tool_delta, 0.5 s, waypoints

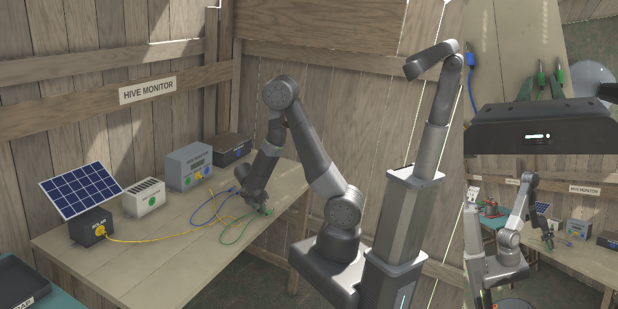R 149 821 1334, 31 87 39, 78 -1 -62, 34. Base. Camera 841, 2 40 92, 100 -4 0

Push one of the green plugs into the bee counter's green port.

R499500503500500500466 B500500500
